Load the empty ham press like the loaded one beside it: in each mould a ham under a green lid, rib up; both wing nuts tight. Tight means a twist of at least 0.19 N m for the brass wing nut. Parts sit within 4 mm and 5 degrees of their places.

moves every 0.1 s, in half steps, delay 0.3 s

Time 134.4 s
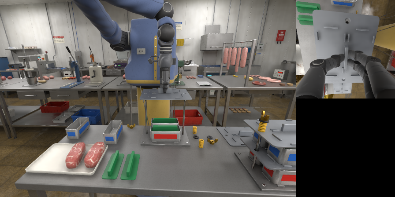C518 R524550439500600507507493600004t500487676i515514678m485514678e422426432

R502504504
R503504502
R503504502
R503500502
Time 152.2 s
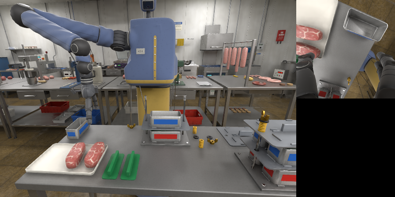C518 R416588444501600498483502599152t500398671i515600672m485601672e327455491

R438530526502516501500e464550573
R463530517502510501500e474552548
R482518507e488536523
hold
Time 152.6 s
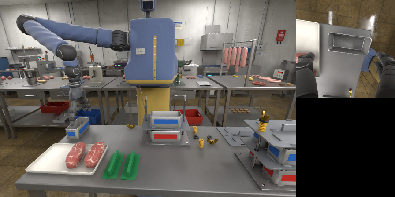C518 R396594452501600499503501600152t500398671i515600672m485601672e316464511

R504496501499500502500
hold
R503502502
R503520500e497526500
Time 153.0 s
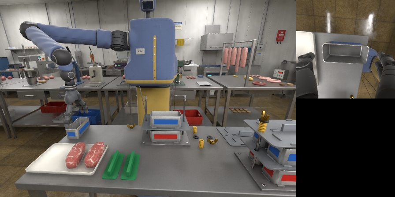C518 R392598453500600499506501600152t500398671i515600672m485601672e315468514

R501540498499500502500e497548498
R501548498
R502540501e497536500
R503522502e495526506
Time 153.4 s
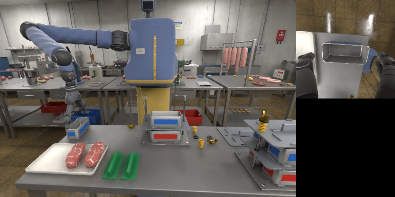C518 R392601453500600499506501600152t500398671i515601672m485601672e315472512

hold
hold
hold
Rt500505503i500495503m500496503
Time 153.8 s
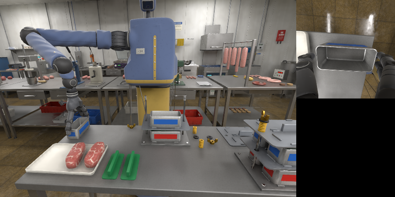C518 R392608453499600499506501600152t500398671i515601672m485601672e315477511

Rt500513506i500488506m500488506
Ri500488505m500487505
Rt500509503i500489503m500488503
Rt500499500i500499501m500500501
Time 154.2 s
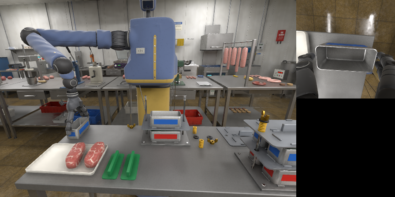C518 R392608453499600499506501600152t500399672i515600673m485600673e315477512

Rt500506503i500495503m500496503
Rt500516506i500489505m500489505
Rt500523507i500482506m500481506
hold
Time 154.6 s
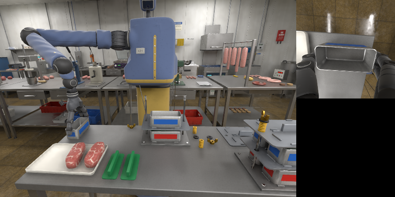C518 R392608453499600499506501600152t500407675i515590677m485590677e315477512

Rt500525508i500479506m500479506
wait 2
R512476501500498500500e500502507
R524450501500492500500
R544428500500486500500
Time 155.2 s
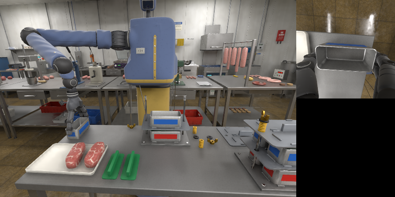C518 R392608453499600498506502600152t500408676i515589678m485589678e315477512

R563414499501482498500
R577416500501478498500
R582420501501474498500e530452445
R583424502501472498500e533448442
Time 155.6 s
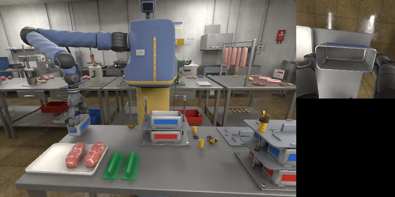C518 R397600453500600498501502600152t500408676i515589678m485589678e315475511

R586424499501470498500e537450440
R587428500501470498500e544452438
R589430501501468498500e544450440
R588430503501468498500e547448443
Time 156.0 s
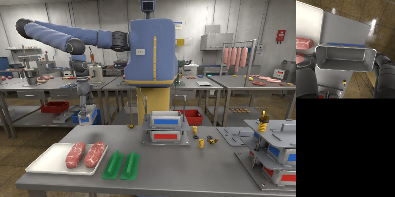C518 R413584453501600498483502599152t500408676i515589678m485589678e321464499

R590430502501466498500e549448444
R590432502502466497500e552448449
R592434503502466497500e556448452
R592434503502466497500t500527508i500481505m500482505e559446454
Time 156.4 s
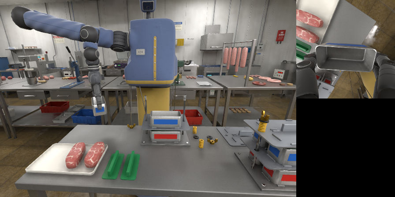C518 R433568453501600499458501591152t500408676i515589678m485589678e336450480

R595434503500466497500e563448455
R594438505500466497500e566452457
R597440507502464497500e567452460
R597444510502464497500e571456461
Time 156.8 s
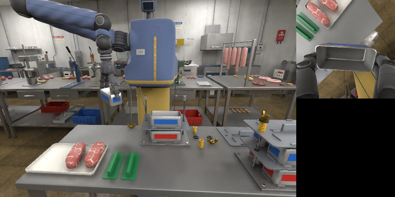C518 R450556453502600501439501579152t500408676i515589678m485589678e347440471

R598448512502466497500e577458463
R599458518502468497500e581468461
R602470523502468497500e586474457
R599496528501470498500e588490448
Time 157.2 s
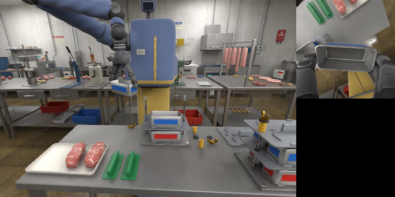C518 R470544455503600502420501560152t500408676i515589677m485589678e364428460

R591520528501472498500e592508443
R587544517501472498500e591528438
R585558503502472497500e590542439
R577570487501474498500e583554442
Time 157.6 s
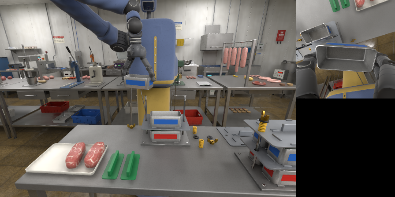C518 R490539459503600504408501540152t500408676i515589677m485589678e385421449

R569576477501476498500e576562447
R563578469501478498500e569564454
R558578466500482497500e559562461
R552578466498488499500e553564465
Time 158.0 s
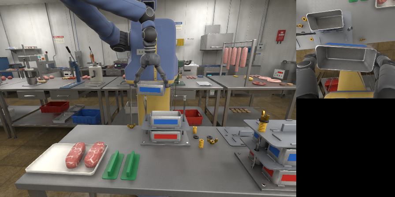C518 R508551460502600506402501521152t500408676i515589677m485589678e407428436

R546576472e548566468
R533562479e529552477
R520544487e515538486
R506522495e502520494
